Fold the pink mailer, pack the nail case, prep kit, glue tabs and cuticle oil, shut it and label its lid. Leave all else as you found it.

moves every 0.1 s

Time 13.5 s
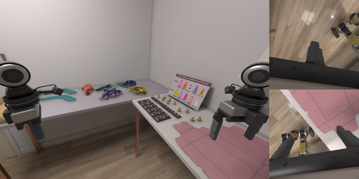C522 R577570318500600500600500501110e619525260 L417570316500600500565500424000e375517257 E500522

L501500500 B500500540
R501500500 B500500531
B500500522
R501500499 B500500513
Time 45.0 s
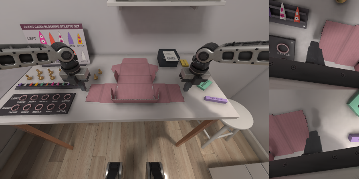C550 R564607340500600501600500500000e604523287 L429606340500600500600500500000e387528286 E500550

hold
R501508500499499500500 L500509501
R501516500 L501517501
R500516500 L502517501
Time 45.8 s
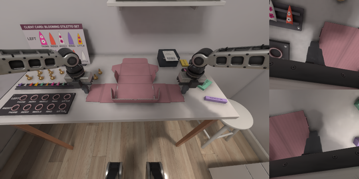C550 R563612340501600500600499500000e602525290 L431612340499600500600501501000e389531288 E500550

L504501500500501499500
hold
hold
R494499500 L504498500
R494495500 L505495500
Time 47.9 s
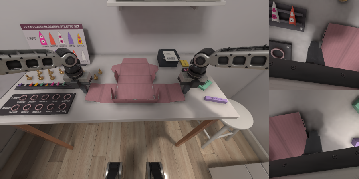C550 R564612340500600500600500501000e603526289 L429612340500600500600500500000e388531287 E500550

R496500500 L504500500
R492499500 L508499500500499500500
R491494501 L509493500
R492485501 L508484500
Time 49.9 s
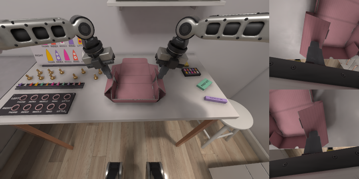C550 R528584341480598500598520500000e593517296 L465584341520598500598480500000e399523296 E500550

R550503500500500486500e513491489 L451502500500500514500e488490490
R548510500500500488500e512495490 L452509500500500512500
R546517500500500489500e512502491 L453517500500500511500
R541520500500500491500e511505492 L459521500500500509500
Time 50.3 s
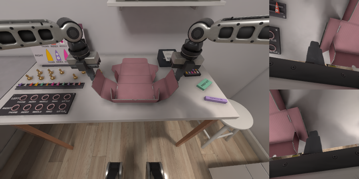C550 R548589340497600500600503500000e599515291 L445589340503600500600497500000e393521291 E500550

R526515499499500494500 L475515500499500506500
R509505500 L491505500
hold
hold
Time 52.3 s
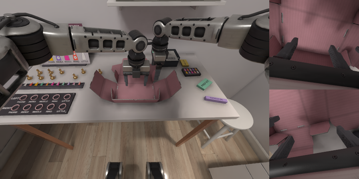C550 R523593362500600500499500600110e569524307 L498597341500600500600500501080e435527309 E500550

hold
hold
hold
L499500500
hold
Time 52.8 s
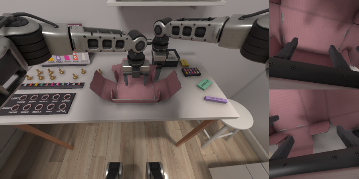C550 R523593362500600501500499600110e569524307 L497597341500600500600500500080e435527308 E500550

hold
hold
R501512500e500500499 L501524501e504509500
R501524500499500500500e496513501 L501545501e509521500
R501531500e496519502 L501547500
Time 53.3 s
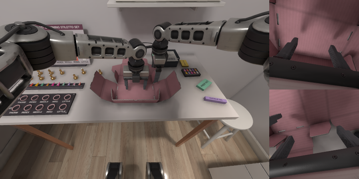C550 R524598362500600501500499600110e569526307 L498607341500600500600500501080e436532309 E500550

R501529500 L501534500
R500518496 L500517500
R500508494
R501501495
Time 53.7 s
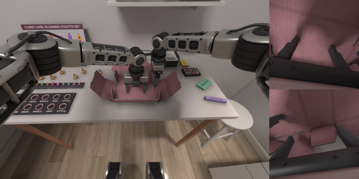C550 R524605361500600501500499600110e569530308 L498612341500600501600500500080e438535309 E500550

R500495494499499500500
R500490490498499500500
R500486486496500500500
R500484481494500500500
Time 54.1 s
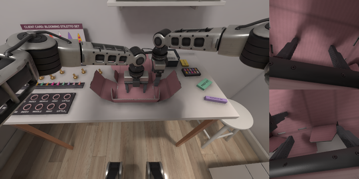C550 R524600358500600501499499600110e572527307 L498612341500600500600500500080e438534309 E500550

R500486477493500500500
R500489474491500500500
R500492473490500500500
R500496472490499500500e506495498
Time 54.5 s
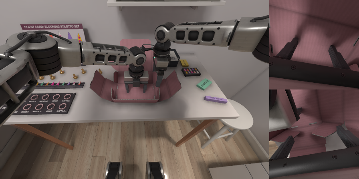C550 R524593350499600494500506600110e576523306 L498612341500600501600500500080e438535309 E500550

R500500473490499499500e506496497
R500505474490500499500e504499498
R500508478491500500500
R501513486497500500500
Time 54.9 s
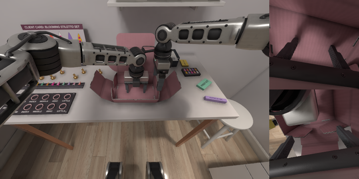C550 R524592342500599487500513599110e579521305 L498612342500600501600500500080e438535309 E500550

R501517495503499500489
R501518500503499500500
R501517503500500500473
R501517504501500500500
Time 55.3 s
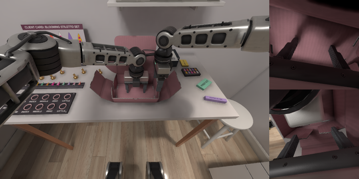C550 R524594341500600495499505600080e581521304 L498612342500600501600500500080e438535309 E500550

R501516504504500500480
R501516502502499500500
hold
hold
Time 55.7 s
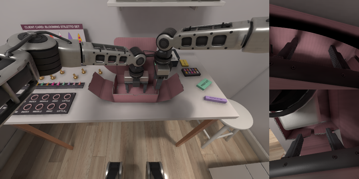C550 R524595343500600501499499600059e582521304 L498612342500600501600500500080e438535309 E500550

L499501500
L498487500499499500489
L492469501
Re499505501 L486456503500500499487e480472499
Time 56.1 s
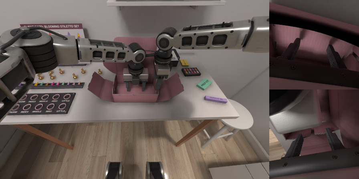C550 R524595342500600501499499600059e582521303 L496605341500600500600500501069e435531309 E500550

L480455503500501500500
L475460502500501500488
L465472501
L455483501499500500488
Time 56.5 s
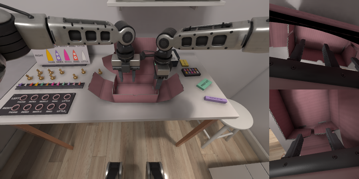C550 R524595342499600501499499600059e582521303 L485589342501600501600499500045e423522307 E500550

L451488500e460490486
L450489499500500500495
L450493499
L449498501
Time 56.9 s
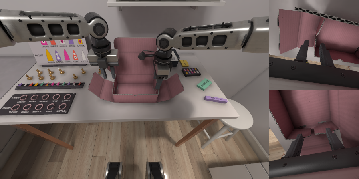C550 R524595342500600501499499600059e582521303 L467584341501600501600499500028e405519299 E500550

L449501501499500501500
L449502501499500501496e471499479
L450503501
L453503502
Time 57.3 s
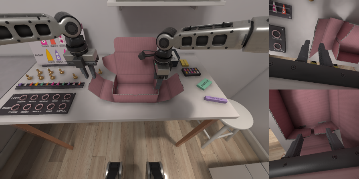C550 R524595342500600501499499600059e582521303 L442584341501600500600499500024e392519290 E500550

L470503502
L489502502
hold
L501501501
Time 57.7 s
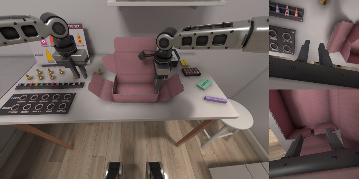C550 R524595342500600501499499600059e582521303 L435584341500600500600500500024e388520287 E500550

L501503501
L504514501
L507525501
L510520501
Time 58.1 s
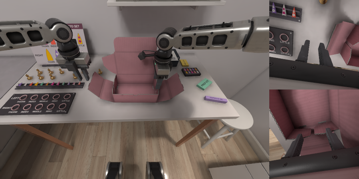C550 R524595342500600501499499600059e582521303 L436590341500600500600500500024e389522288 E500550

L514506501
L523489501
L532479501499500500525e517487513
L540481502
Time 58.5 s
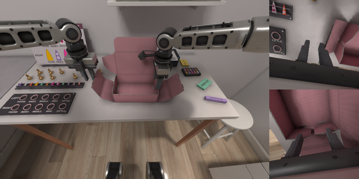C550 R524595342500600501499499600059e582521303 L445587341500600500600500500028e394520292 E500550

L544489501500500500540
L545500501500500500523
L544509501
L540519501
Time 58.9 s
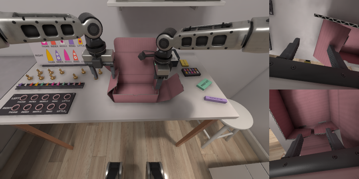C550 R524595342500600501499499600059e582521303 L461585341500600500600500500072e406520300 E500550

L534525501501500500500e526508513
L523524503506500500500
L513519505511500500500
L507517506514500500500
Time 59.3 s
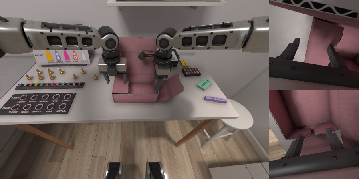C550 R524595342500600501499499600059e582521303 L474594342500600508600500500072e413522304 E500550

L504519506516500500490
L501520507517500500500
L498520507516500500482
L495517507514500500500
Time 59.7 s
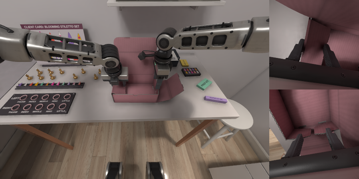C550 R524595342500600501499499600059e582521303 L475601344500596529600500500049e412525303 E500550

L493516506512500500484
L492514505510500500500
L494511503508501500471e495504498
L494505503506500500500
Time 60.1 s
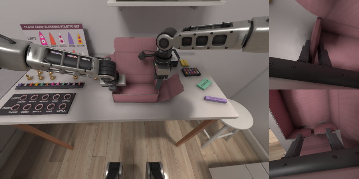C550 R524595342500600501499499600059e582521303 L472606346500589546600500500016e409528302 E500550

L498500503504500500500
L499499503502500500500
L500499503
hold
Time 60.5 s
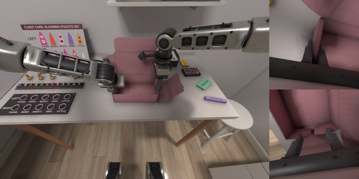C550 R524595342500600501499499600059e582521303 L471606346500587549600500500010e408528302 E500550

hold
R501499498 L500502503501500500506
R504487498498503500495 L500505503
R518477498499522500500 L500511501
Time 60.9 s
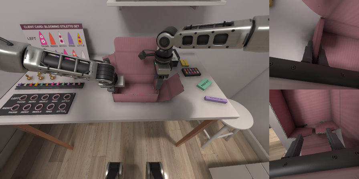C550 R524593341500600499501501600054e582520302 L471607346501587550600500499010e408528301 E500550

R535475499500542500492e526483484 L500518499
R543482500500552500500 L500524499
R544488500500553500489 L500525499
R543497500499553499500 L500526499
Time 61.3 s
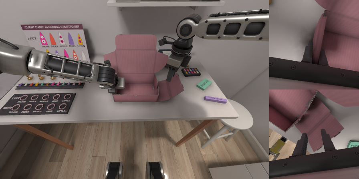C550 R541584341499600500564500577035e594515295 L471609347500586551600500500010e409531302 E500550

R543503502499554499490e523498481 L500527499
R543506503499554500500e521498481
R540506502500550500500
R526505502499532500500
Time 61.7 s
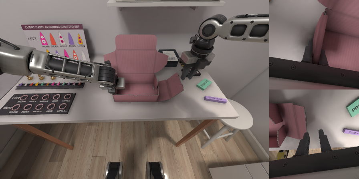C550 R559585341500600500599500510025e604515287 L471610347500587549600500500009e409531302 E500550

hold
hold
R499501502500500499500
hold
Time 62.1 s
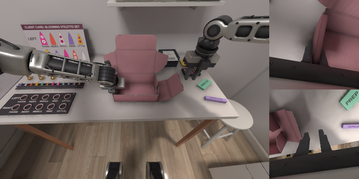C550 R561586341500600500600500500025e605515286 L471610347500587549600500500009e409531302 E500550

hold
hold
hold
R500502504
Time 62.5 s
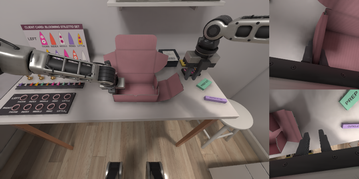C550 R561586341500600500600500500025e605515286 L471610347500587549600500500009e409531302 E500550

R500503505
R500503505
hold
hold
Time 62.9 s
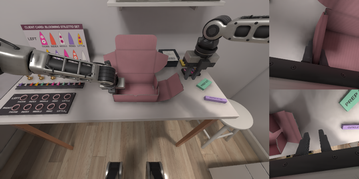C550 R561586342500600500600500500025e604515287 L471610347500587549600500500009e409531302 E500550

hold
L500507501502500500490e502500501
L500493501
L500489501
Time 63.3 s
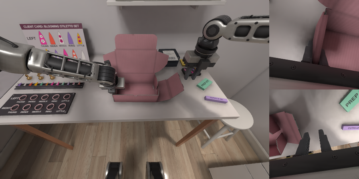C550 R561586341500600500600500500025e604515286 L471609345500587549600500500009e409529301 E500550

L500491500501500500506
hold
L501503501500500500500
L500509500
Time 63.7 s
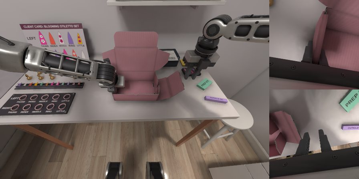C550 R561586341500600500600500500025e604515286 L471607346500587550600500500009e409528301 E500550

L500514499
L500516500
L500521500
L499524498
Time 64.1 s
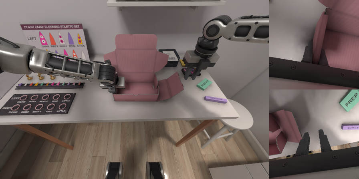C550 R561586341500600500600500500025e604515286 L471610347500588548600500500010e409530302 E500550

L499525497
L499526497
hold
hold
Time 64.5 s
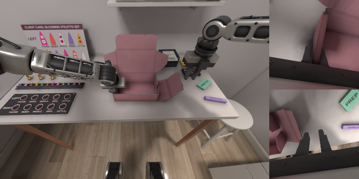C550 R561586342500600500600500500025e604515287 L471610347500588548600500500010e409531303 E500550

L499507497503500500490e500501500
L499492497
L499489500
L499491500501500500506
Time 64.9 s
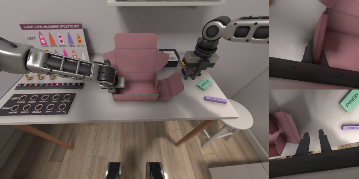C550 R561587341500600500600500500025e604515286 L471608346500587550600500500009e409529301 E500550

hold
L500501501500500500500
L501508500
L501515500
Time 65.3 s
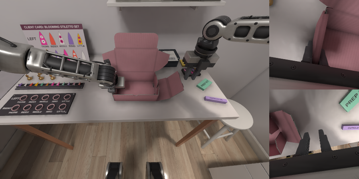C550 R561586341500600500600500500025e604515286 L471609346500587550600501500009e409529302 E500550

L500517500
L499521499
L499523497
L499525496
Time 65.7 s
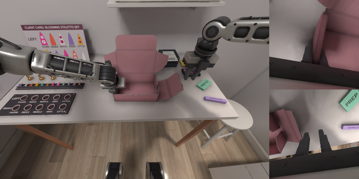C550 R561587342500600500600500500025e604516287 L471611347500588548600500500010e409531302 E500550

hold
L498525496
hold
hold
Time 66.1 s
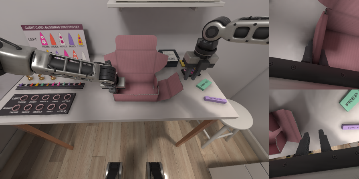C550 R561587342500600500600500500025e604516287 L471611347500588548600500500010e409531302 E500550

R497514505 L498515496503500500504
R494526507499500500500 L499506496e500501500
R491521505 L498504497
R487504501
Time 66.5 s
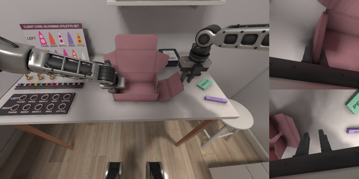C550 R558593343500600499600500500025e602518289 L471610346501587549600500500010e409529302 E500550

R478486500
R469476501500500500523
R460478501e479486514 L499506499
R455486501500500500539e474490517
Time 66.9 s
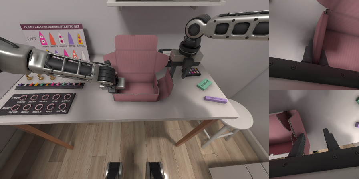C550 R544585343500600500600500500061e596515293 L471610346500587549600500500009e409530302 E500550

R453498501e470496519
R454507501e468501519
R458518500e470506517
R465525500501500501500
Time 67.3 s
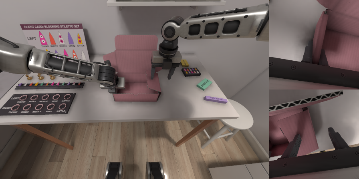C550 R526589343500600500600500499071e583514301 L471610346501587549600500500009e409530302 E500550

R477524502506500500500
R487519504511500500500
R492517505514500500500
R496518506516500500491
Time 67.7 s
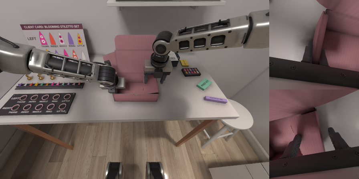C550 R520597345500599516600500499071e579517303 L471610346500587548600500500009e409530302 E500550

R499519506517500500500
R502519506516500500480
R505518505514500500500e501504500
R507516504512500500484
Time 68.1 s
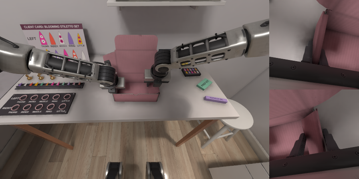C550 R521603346500593536600500499044e580518303 L471610346500588548600500500009e409529302 E500550

R508513504510500500500
R507511503508500500490
R507505503506500499471
R506500503505500499500
